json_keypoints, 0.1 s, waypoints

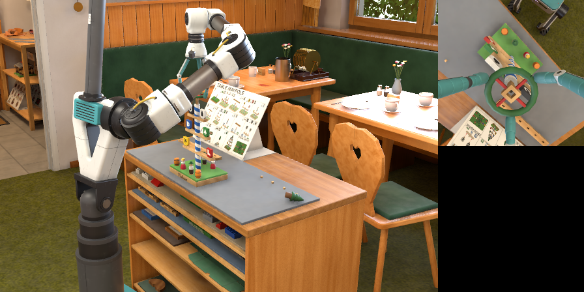R 504 3 1110, 0 0 -100, -7 100 0, 71, tips 0 -41 199, 36 21 199, -37 20 199. Base. Camera -987 -1546 1628, 68 66 -32, 69 -72 0
{"arm": {"points": [504.1, 2.3, 1230.1, 507.3, -42.4, 1109.9, 501.0, 48.0, 1110.2], "thumb": [0.0, -41.1, 199.1], "index": [36.0, 20.9, 199.2], "middle": [-37.1, 20.5, 199.1]}, "base": [0.0, 0.0, 0.000]}

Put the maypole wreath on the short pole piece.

{"arm": {"points": [503.4, 2.8, 1224.1, 507.1, -35.4, 1104.1, 501.2, 40.9, 1104.0], "thumb": [0.0, -33.3, 198.3], "index": [25.7, 14.6, 197.3], "middle": [-26.1, 15.4, 198.1]}, "base": [0.0, -0.6, 0.000]}
